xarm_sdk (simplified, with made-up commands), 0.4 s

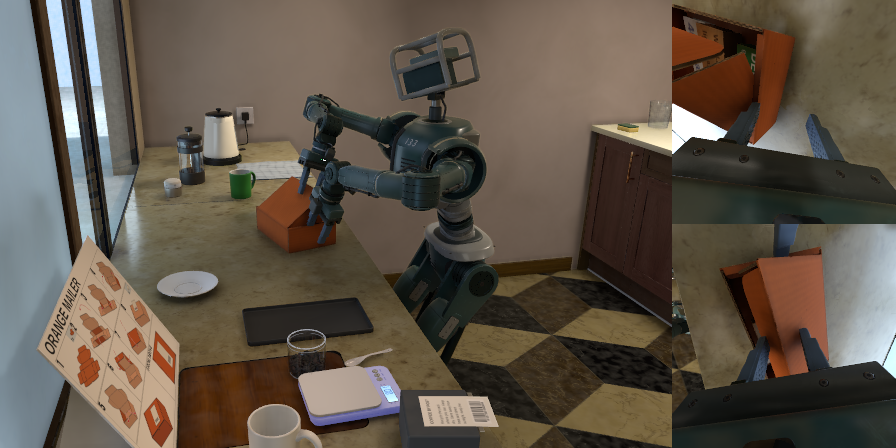R 413 -14 144, 35 11 -93, 89 28 37, 42. L 414 129 71, 23 -36 -90, -26 87 -42, 63. Base. Camera 704 1746 692, -20 -92 -34, -98 21 0
right.set_servo_cartesian([412.5, -14.0, 143.6, 158.5, -0.1, 107.4])
right.set_gripper_position(323)
left.set_servo_cartesian([414.5, 128.6, 71.1, -155.0, 6.2, -160.3])
left.set_gripper_position(488)
base.move(0.0, 0.0, 0.0)

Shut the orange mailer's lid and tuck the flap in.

right.set_servo_cartesian([411.3, -14.6, 125.3, 154.7, 0.0, 107.4])
right.set_gripper_position(317)
left.set_servo_cartesian([414.9, 130.2, 56.9, -158.0, 5.7, -160.4])
left.set_gripper_position(484)
base.move(0.1, 0.0, 0.0)
